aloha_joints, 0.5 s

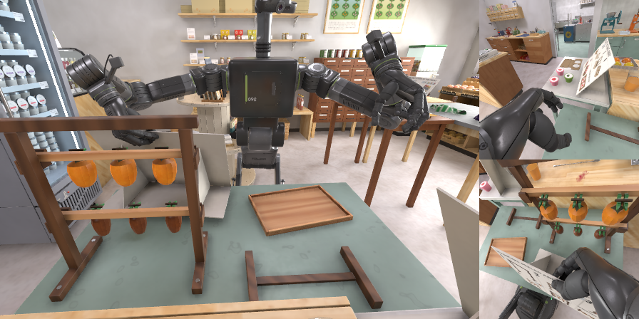R joints 71 59 -45 79 103 -100 36, 464 -325 279, -54 56 -62, 80 12 -59, 0, tips 16 39 124, 22 51 126, 4 51 124, -12 50 122, -27 48 109. L joints 59 51 -24 117 44 -103 86, 521 302 342, 36 -35 -86, -71 -71 -1, 51, tips 15 -14 125, 24 -80 125, 6 -80 126, -10 -40 66, -21 -39 59. Torso joints 266. Base. Camera 1063 -20 491, -90 -7 -43, -8 100 -1
[1.038, 0.886, -0.418, 2.045, 0.767, -1.804, 1.510, 0.53, 0.015, -0.014, 0.125, 0.024, -0.080, 0.125, 0.006, -0.080, 0.126, -0.010, -0.040, 0.066, -0.021, -0.039, 0.059, 1.243, 1.029, -0.785, 1.371, 1.802, -1.751, 0.629, 0.00, 0.016, 0.039, 0.124, 0.022, 0.051, 0.126, 0.004, 0.051, 0.124, -0.012, 0.050, 0.122, -0.027, 0.048, 0.109, 0.266, 0.000, 0.000, 0.000]

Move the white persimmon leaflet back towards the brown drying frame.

[1.037, 0.888, -0.415, 2.048, 0.770, -1.804, 1.510, 0.54, 0.015, -0.014, 0.125, 0.024, -0.080, 0.125, 0.006, -0.080, 0.125, -0.010, -0.040, 0.066, -0.021, -0.039, 0.059, 1.302, 0.887, -0.821, 1.256, 1.757, -1.810, 0.524, 0.00, 0.020, 0.076, 0.102, 0.018, 0.028, 0.113, 0.004, 0.045, 0.122, -0.012, 0.044, 0.119, -0.027, 0.048, 0.109, 0.266, 0.000, 0.000, 0.000]
